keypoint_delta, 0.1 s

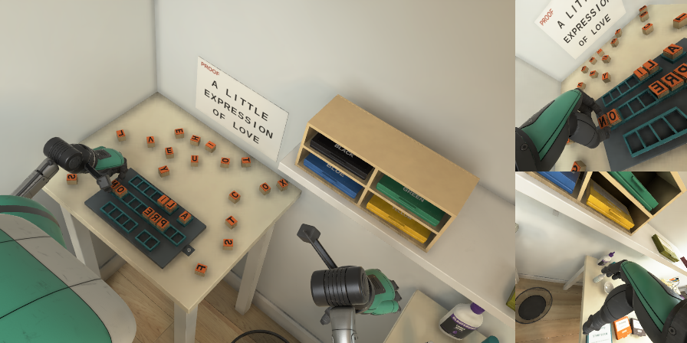R 277 787 354, 0 100 0, 88 0 47, 96, tips 15 -12 123, 21 106 124, 4 106 125, -13 107 122, -28 104 102. L -230 1024 751, 0 100 0, -60 0 -80, 10, tips 16 -29 124, 16 -63 125, 6 -45 63, -11 -43 56, -22 -42 51. Base. Camera 1060, 10 77 63, 99 -13 0

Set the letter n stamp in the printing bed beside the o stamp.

L500501500506500508494500492t501487496i502513496m500500500r500500500l501501500 B500500500
